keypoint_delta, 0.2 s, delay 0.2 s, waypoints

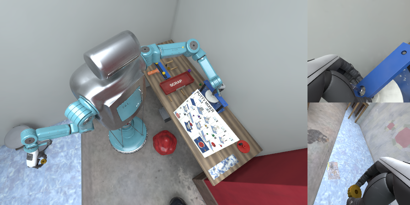R -608 1000 83, 0 100 1, -22 1 -98, 13, tips 15 27 124, 15 65 125, 7 45 63. L 578 945 603, 2 100 1, -88 2 -47, 34, tips 15 -22 124, 21 -70 125, 5 -71 125. Base. Camera 1107, 7 88 46, 100 -8 0

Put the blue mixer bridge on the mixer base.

R500500501497501485503500510t502515496i502486496m500500500 L499505499513500507488500494t504462486i499525492m500514495 B500500500
